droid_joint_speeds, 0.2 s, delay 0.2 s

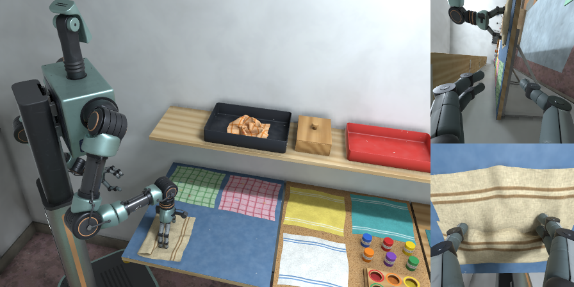R joints -34 15 125 13 -90 142, 234 -280 796, 0 0 -100, -68 -73 0, 120, tips 0 -69 146, 12 68 147, -12 68 147. L joints -48 9 86 125 -66 -139, 161 104 809, 57 -82 -8, -14 0 -99, 61, tips 0 39 146, 12 -38 147, -12 -38 146. Torso joints 781. Base. Camera -187 -1289 1975, 44 70 -56, 85 -52 2

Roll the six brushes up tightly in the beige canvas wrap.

[0.04, 0.05, -0.03, 0.05, -0.01, -0.30, 0.04, 0.000, 0.000, 0.000, 0.000, 0.007, -0.001, 0.000, 0.006, -0.001, 0.00, 0.00, 0.00, 0.00, 0.00, 0.00, 0.51, 0.000, 0.000, 0.000, 0.000, 0.000, 0.000, 0.000, 0.000, 0.000, 0.000, 0.000, 0.000, 0.00]
